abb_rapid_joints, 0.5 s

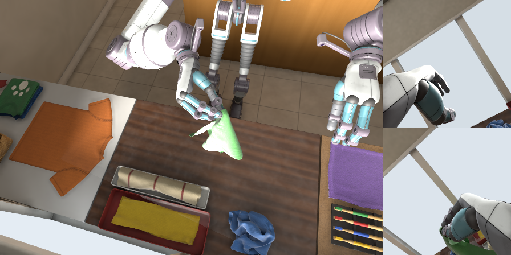R joints 86 29 -45 120 25 -69 118, 774 62 1245, 41 86 -32, 91 -42 2, 0, tips 22 50 153, 31 66 155, 6 59 153. L joints 140 75 -97 120 44 -53 64, 770 360 1260, 57 -2 -82, -82 -4 -57, 47, tips 22 -25 153, 30 -91 155, 6 -92 155. Torso joints 435. Base. Camera 1102 118 1812, -42 -17 -89, -26 96 -7
T_ROB_R: MoveAbsJ [86.3,29.2,-44.6,120.0,25.3,-68.8,117.9], vmax, fine, tool0;
T_ROB_R: g_MoveTo 0.0;
T_ROB_R: Set_thumb [22.3,49.6,153.1];
T_ROB_R: Set_index [31.2,65.5,155.2];
T_ROB_R: Set_middle [5.7,59.2,153.5];
T_ROB_L: MoveAbsJ [139.7,75.3,-96.7,120.0,43.9,-53.5,64.4], vmax, fine, tool0;
T_ROB_L: g_MoveTo 46.6;
T_ROB_L: Set_thumb [21.7,-24.5,153.4];
T_ROB_L: Set_index [29.8,-91.3,154.9];
T_ROB_L: Set_middle [5.7,-91.7,154.6];
Set_torso [434.7];
Set_base [0.0,0.0,0.0];

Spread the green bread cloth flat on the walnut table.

T_ROB_R: MoveAbsJ [94.5,30.1,-47.3,118.5,29.9,-76.0,111.7], vmax, fine, tool0;
T_ROB_R: g_MoveTo 0.4;
T_ROB_R: Set_thumb [25.4,78.1,141.0];
T_ROB_R: Set_index [29.0,45.0,146.1];
T_ROB_R: Set_middle [6.6,50.2,149.2];
T_ROB_L: MoveAbsJ [139.1,77.5,-95.4,119.8,46.4,-51.8,69.2], vmax, fine, tool0;
T_ROB_L: g_MoveTo 46.4;
T_ROB_L: Set_thumb [21.6,-24.8,153.4];
T_ROB_L: Set_index [29.7,-91.2,154.9];
T_ROB_L: Set_middle [5.8,-91.7,154.0];
